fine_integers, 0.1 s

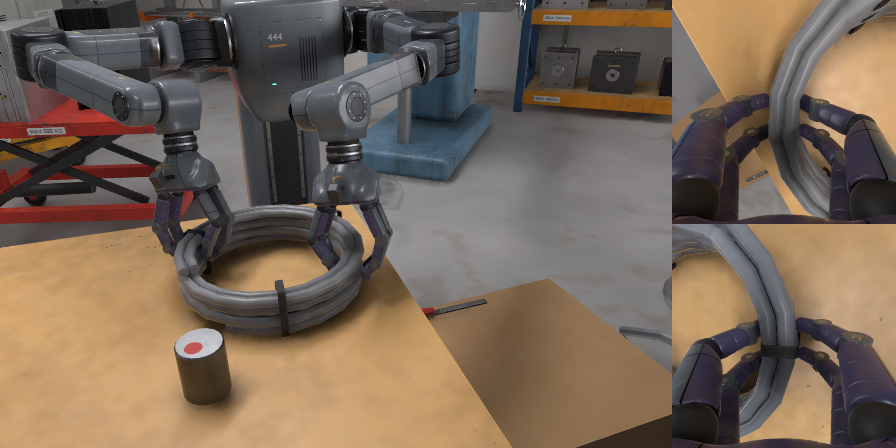R 619 -335 767, 31 -2 -95, -55 -82 -16, 31, tips 22 -27 175, 22 23 175, -22 28 176, -22 -25 176. L 784 -93 767, 26 -5 -96, -54 -83 -11, 32, tips 22 24 175, 22 -27 175, -22 -21 174, -22 29 176. Camera 1567 -372 1276, -85 27 -46, 33 94 -4
61916,-33494,76661,-28956,9057,-4656,3056,2210,-2711,17547,2211,2265,17522,-2211,2783,17600,-2211,-2535,17556,78363,-9325,76749,-29465,8984,-4145,3156,2170,2403,17464,2211,-2673,17540,-2211,-2064,17441,-2211,2948,17591

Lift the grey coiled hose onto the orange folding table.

61847,-33465,78235,-28949,9022,-4674,5905,2210,-4411,17547,2211,4465,17522,-2211,4483,17500,-2211,-4335,17556,78415,-9228,78324,-29452,8970,-4169,5644,2170,4304,17464,2211,-4273,17540,-2211,-4063,17541,-2211,4548,17491
